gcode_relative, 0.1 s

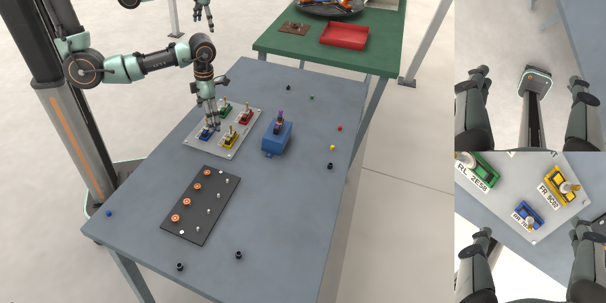R 423 -325 912, 0 -1 -100, 20 -98 1, 126, tips 0 -74 146, 12 73 147, -12 74 147. L 509 258 994, 0 0 -100, 31 -95 0, 126, tips 0 75 145, 12 -74 147, -12 -74 147. Base. Camera 330 -1106 1512, 15 70 -70, 98 -21 0

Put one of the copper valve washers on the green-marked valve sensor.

T1 G91 G1 X0.2 Y-0.1 Z1.0 A0.0 B0.0 C0.0 S110.3
T1 M100 (thumb) 0.0 10.1 -0.4
T1 M100 (index) 0.0 -7.7 -0.1
T1 M100 (middle) 0.0 -7.1 -0.2
